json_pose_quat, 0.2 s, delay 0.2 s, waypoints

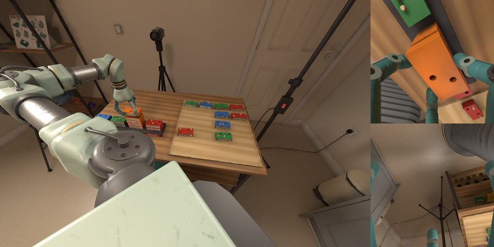R 312 -247 295, 0 0 -100, 0 100 0, 142, tips 0 -82 147, 71 41 147, -71 41 147. L 124 666 145, 0 0 -100, 69 73 0, 59, tips 0 40 147, 31 -18 146, -31 -18 146. Base. Head 55 45. Camera 69 68 577, 40 58 -71, 82 -57 0
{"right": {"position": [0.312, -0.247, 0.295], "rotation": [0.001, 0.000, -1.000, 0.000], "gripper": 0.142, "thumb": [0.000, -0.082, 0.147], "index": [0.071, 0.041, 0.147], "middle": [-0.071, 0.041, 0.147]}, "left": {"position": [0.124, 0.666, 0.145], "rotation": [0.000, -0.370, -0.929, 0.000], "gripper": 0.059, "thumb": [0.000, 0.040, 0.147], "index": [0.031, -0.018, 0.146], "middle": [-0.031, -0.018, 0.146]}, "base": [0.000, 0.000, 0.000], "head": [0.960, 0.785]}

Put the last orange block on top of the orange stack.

{"right": {"position": [0.312, -0.248, 0.295]}, "left": {"position": [0.124, 0.666, 0.141], "rotation": [0.012, -0.378, -0.926, -0.007], "gripper": 0.044, "thumb": [0.000, 0.033, 0.146], "index": [0.030, -0.014, 0.146], "middle": [-0.030, -0.014, 0.146]}, "head": [0.950, 0.786]}
